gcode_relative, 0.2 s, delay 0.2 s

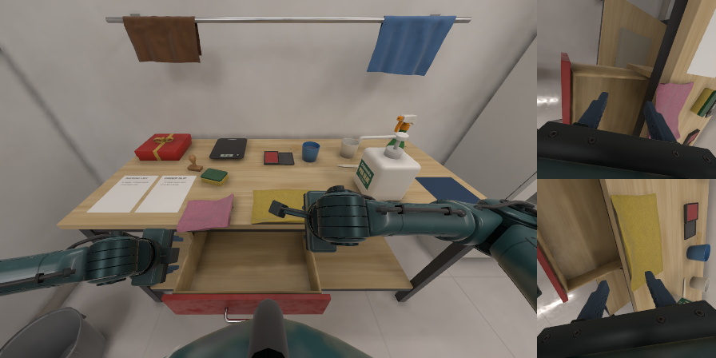R 399 -98 861, 60 1 -80, 80 0 60, 60. L 374 251 761, 53 1 -85, 85 -1 53, 59. Base. Head 0 38. Camera 116 0 1218, 79 0 -62, 0 -100 0

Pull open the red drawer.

T1 G91 G1 X3.6 Y36.3 Z-13.1 A-0.1 B-2.9 C0.4 S59.7
T2 G91 G1 X6.2 Y3.3 Z2.7 A-0.5 B-3.6 C0.0 S58.7
